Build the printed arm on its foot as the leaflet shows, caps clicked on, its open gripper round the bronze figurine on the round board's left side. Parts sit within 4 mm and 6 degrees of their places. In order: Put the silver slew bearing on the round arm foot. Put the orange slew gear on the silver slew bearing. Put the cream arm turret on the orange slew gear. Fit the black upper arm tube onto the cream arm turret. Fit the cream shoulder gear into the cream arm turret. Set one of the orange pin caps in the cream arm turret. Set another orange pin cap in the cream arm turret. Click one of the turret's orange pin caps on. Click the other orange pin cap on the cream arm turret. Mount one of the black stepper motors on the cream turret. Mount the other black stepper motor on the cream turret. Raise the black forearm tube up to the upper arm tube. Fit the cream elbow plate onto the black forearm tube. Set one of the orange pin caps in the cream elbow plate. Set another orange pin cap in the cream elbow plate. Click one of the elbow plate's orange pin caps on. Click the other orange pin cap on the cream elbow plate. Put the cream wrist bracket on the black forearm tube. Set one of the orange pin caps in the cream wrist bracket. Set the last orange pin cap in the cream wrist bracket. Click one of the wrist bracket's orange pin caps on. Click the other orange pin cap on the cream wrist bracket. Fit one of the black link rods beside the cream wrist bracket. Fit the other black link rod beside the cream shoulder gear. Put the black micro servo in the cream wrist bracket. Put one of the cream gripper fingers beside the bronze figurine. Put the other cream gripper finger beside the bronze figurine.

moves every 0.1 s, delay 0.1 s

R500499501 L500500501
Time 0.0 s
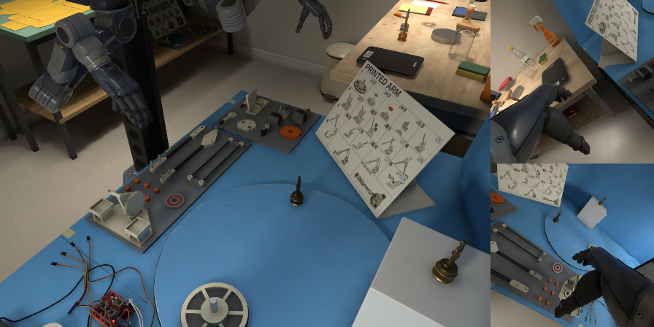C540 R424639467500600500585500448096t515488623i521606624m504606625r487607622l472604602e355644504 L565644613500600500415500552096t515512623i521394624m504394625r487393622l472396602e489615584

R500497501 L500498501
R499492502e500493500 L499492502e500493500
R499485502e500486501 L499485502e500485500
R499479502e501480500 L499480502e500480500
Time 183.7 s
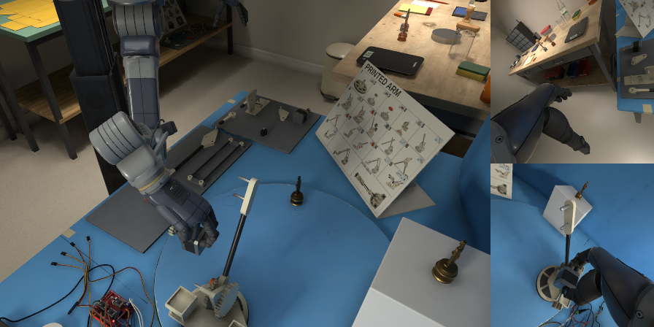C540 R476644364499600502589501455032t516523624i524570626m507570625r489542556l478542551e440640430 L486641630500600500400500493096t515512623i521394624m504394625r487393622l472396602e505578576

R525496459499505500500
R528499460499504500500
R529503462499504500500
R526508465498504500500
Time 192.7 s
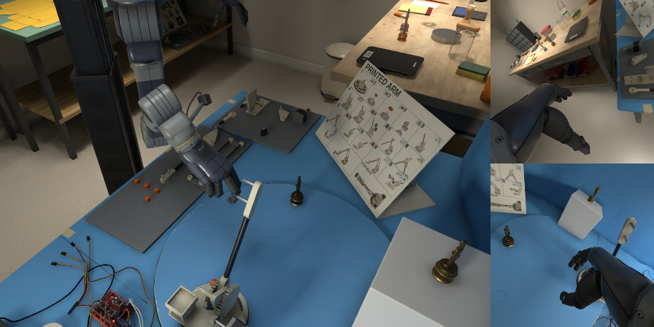C540 R487655414507599509581499441054t515513624i524581626m506581625r490540566l478539559e437656475 L486641631500600500400500493096t515512623i521394624m504394625r487393622l472396602e505578576

R520508548503501498500
R521509547
R521508547502501499500
R521508547502501498500e481492529
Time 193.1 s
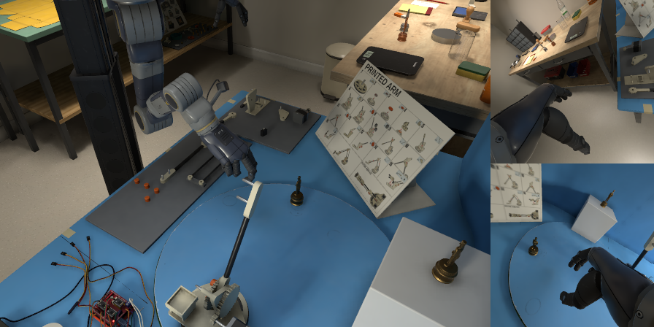C540 R498659438510599512579500439054t515513624i524581626m506581625r490540566l478539559e430654491 L486641631500600500400500493096t515512623i521394624m504394625r487393622l472396602e505578576

R521508547502501498500e481492525
R521508547503501498500e480492517
R521508547502501498500e481493510
R521509546502501498500e485495504
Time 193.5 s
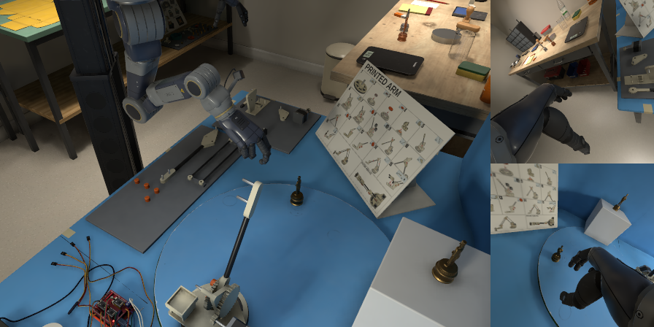C540 R507663457512598514579499438054t515513624i524581626m506581625r490540566l478539559e421650499 L486641631500600500400500493096t515512623i521394624m504394625r487393622l472396602e505578576

R521509547502501498500e490498497
R521509547502501498500e495501492
R521509547503501498500e502504487
R522508546503501498500e510507482
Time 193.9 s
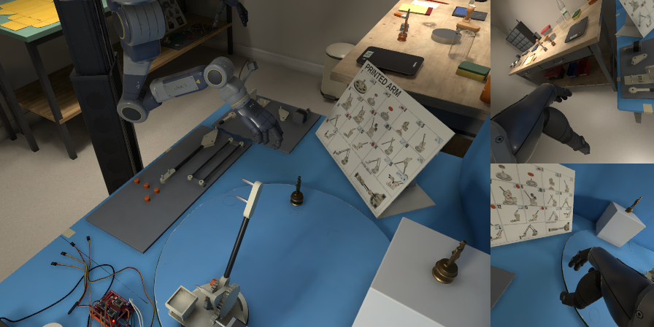C540 R517667478515597517578499437054t515513624i524581626m506581625r490540566l478539559e418651496 L486641631500600500400500493096t515512623i521394624m504394625r487393622l472396602e505579576

R522508546502501498500e519510474
R518507539502501499500e523510469
R513504528502501499500
R509504522
